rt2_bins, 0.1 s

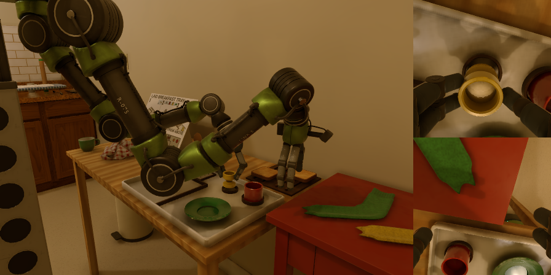R 463 -503 912, 0 0 -100, -95 -33 0, 107, tips 0 -62 146, 12 62 147, -12 61 147. L 478 -252 829, -1 0 -100, 20 -98 0, 37, tips 0 27 145, 12 -27 147, -12 -27 146. Base. Camera -132 -887 1201, 61 75 -27, 77 -63 -2

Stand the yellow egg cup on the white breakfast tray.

0 128 128 128 128 128 128 39 128 128 128 128 128 128 128 128 128 128 128 128 128 128 128 211 128 128 128 128 128 128 128 128 128 128 128 128
